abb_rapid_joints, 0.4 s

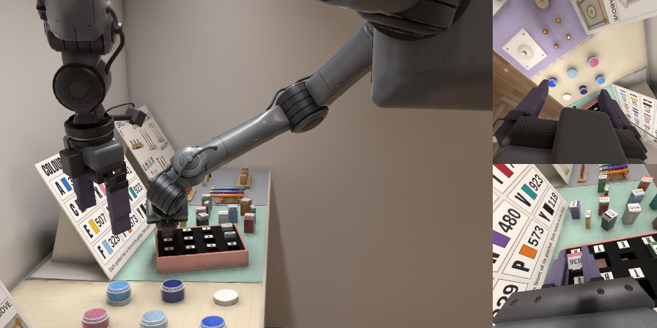R joints 46 20 -73 58 -24 -84 -43, 614 -294 74, 38 -70 -60, -88 -47 0, 27. L joints 105 40 -118 107 -58 7 -141, 483 167 265, 5 -19 -98, 88 -46 14, 94. Torso joints 628. Base. Camera 18 846 533, 31 -92 -24, -95 -32 -1
T_ROB_R: MoveAbsJ [46.2,20.5,-73.0,58.2,-24.1,-84.4,-42.9], vmax, fine, tool0;
T_ROB_R: g_MoveTo 26.5;
T_ROB_L: MoveAbsJ [104.7,39.6,-118.2,107.2,-57.6,6.9,-141.3], vmax, fine, tool0;
T_ROB_L: g_MoveTo 94.0;
Set_torso [627.6];
Set_base [0.0,0.0,0.0];

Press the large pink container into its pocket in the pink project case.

T_ROB_R: MoveAbsJ [46.3,19.0,-74.7,55.0,-22.9,-82.6,-42.7], vmax, fine, tool0;
T_ROB_R: g_MoveTo 41.6;
T_ROB_L: MoveAbsJ [104.7,39.6,-118.2,107.2,-57.6,6.9,-141.4], vmax, fine, tool0;
Set_base [0.1,-0.1,0.0];
